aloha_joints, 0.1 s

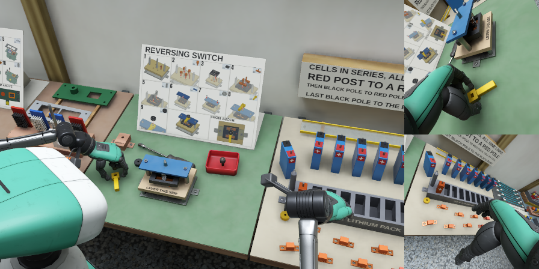R joints 73 65 -39 109 -113 89 -147, 535 -308 1069, 0 0 -100, 100 0 0, 96, tips 15 -12 123, 21 106 124, 4 106 125, -13 107 122, -28 104 102. L joints 122 101 -126 123 88 -45 -14, 416 331 865, 0 -2 -100, -83 56 -1, 21, tips 15 -22 124, 15 -72 125, 7 -44 74, -10 -40 66, -21 -39 60. Torso joints 224. Base. Camera -41 -550 1926, 50 52 -69, 68 -73 -5
[2.126, 1.760, -2.196, 2.148, 1.544, -0.784, -0.239, 0.22, 0.015, -0.022, 0.124, 0.015, -0.072, 0.125, 0.007, -0.044, 0.074, -0.010, -0.040, 0.066, -0.021, -0.039, 0.060, 1.278, 1.135, -0.675, 1.898, -1.980, 1.560, -2.570, 1.00, 0.015, -0.012, 0.123, 0.021, 0.106, 0.124, 0.004, 0.106, 0.125, -0.013, 0.107, 0.122, -0.028, 0.104, 0.102, 0.224, 0.000, 0.000, 0.000]

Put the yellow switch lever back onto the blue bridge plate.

[2.126, 1.761, -2.195, 2.150, 1.544, -0.784, -0.238, 0.17, 0.015, -0.026, 0.124, 0.015, -0.067, 0.125, 0.007, -0.044, 0.074, -0.010, -0.040, 0.066, -0.021, -0.039, 0.059, 1.278, 1.135, -0.675, 1.898, -1.980, 1.560, -2.570, 1.00, 0.015, -0.012, 0.123, 0.021, 0.106, 0.124, 0.004, 0.106, 0.125, -0.013, 0.107, 0.122, -0.028, 0.104, 0.102, 0.224, 0.000, 0.000, 0.000]
